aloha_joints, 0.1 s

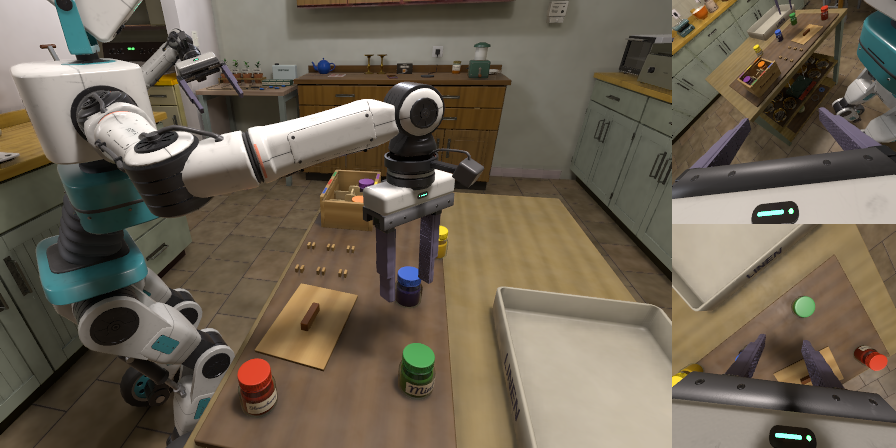R joints 113 95 -101 70 -100 100 71, 305 -709 150, -1 -6 -100, -99 11 0, 68. L joints 58 61 -27 109 -62 87 -52, 420 181 297, 9 -76 -65, -97 7 -22, 128. Torso joints 311. Base. Camera -61 -994 503, 55 69 -48, 77 -63 -2
[1.014, 1.069, -0.478, 1.900, -1.081, 1.524, -0.905, 1.00, 1.980, 1.650, -1.756, 1.227, -1.740, 1.748, 1.240, 0.53, 0.311, 0.000, 0.000, 0.000]

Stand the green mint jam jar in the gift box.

[1.015, 1.069, -0.478, 1.900, -1.082, 1.524, -0.904, 1.00, 1.944, 1.621, -1.753, 0.976, -1.718, 1.708, 1.027, 0.53, 0.311, 0.000, 0.000, 0.000]
